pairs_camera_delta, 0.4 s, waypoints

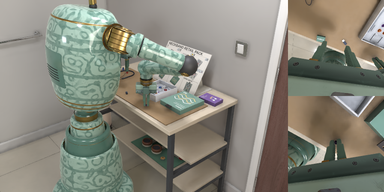R 13 41 1712, 1 89 45, 100 1 -3, 7. L -124 -167 1864, 1 89 46, 77 29 -57, 50. Base. Camera 844, -1 -89 -45

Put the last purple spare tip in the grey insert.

R: position x=+35 y=-69 z=+47 rotation rx=+0.2 ry=+20.0 rz=+9.8 grip=+1 | L: position x=+0 y=+0 z=+0 | base forward=+0 left=+0 turn_left=+0.0
